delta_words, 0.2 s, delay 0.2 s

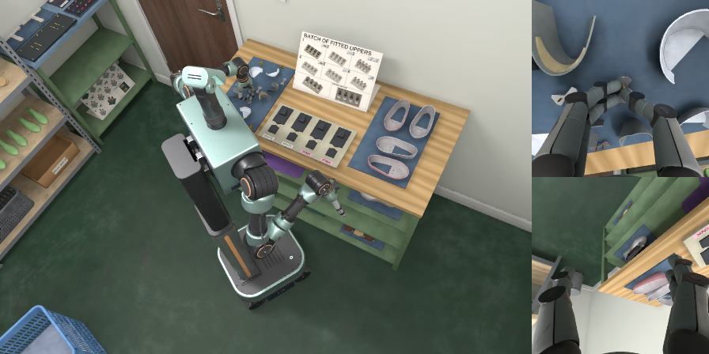R 80 1560 769, 32 93 18, -24 -10 97, 126, tips 0 -75 146, 12 74 147, -12 74 147. L -332 1697 1460, 0 100 0, -77 -1 -64, 0, tips 0 9 145, 12 -8 146, -12 -8 146. Base. Camera 1726, -12 86 49, 99 14 0

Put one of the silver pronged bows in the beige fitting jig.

R right 0 L right 3 up 16 near 4 ccw 1 open 1t500495498i500504498m500504498
